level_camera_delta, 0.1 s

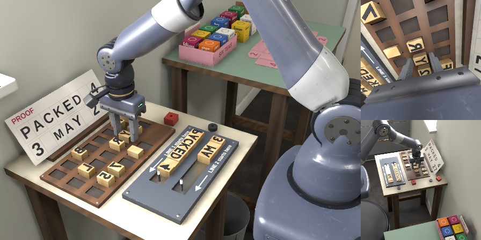R -150 578 774, 0 100 0, -86 0 51, 44. Base. Camera 607, -1 57 82, 100 1 0

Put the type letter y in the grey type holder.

R500500500500500500483 B500500500
